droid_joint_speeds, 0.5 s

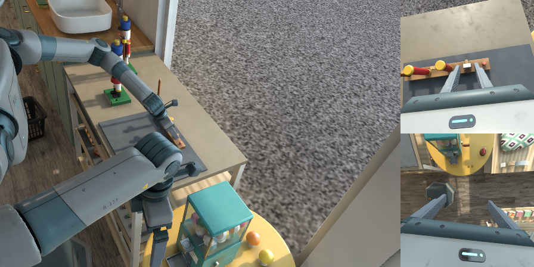R joints 3 115 7 117 118 -88 27, 408 -496 482, 0 0 -100, 0 -100 0, 128. L joints 64 37 -92 90 37 -65 80, 725 243 57, 49 10 -87, 20 -98 0, 44. Torso joints 896. Base. Camera 284 -872 1168, 35 66 -67, 93 -33 16

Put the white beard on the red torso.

[0.00, 0.00, 0.00, 0.00, 0.00, 0.00, 0.00, 0.00, -0.02, -0.01, 0.00, -0.02, -0.01, 0.02, 0.00, 0.66, 0.000, 0.000, 0.000, 0.000]
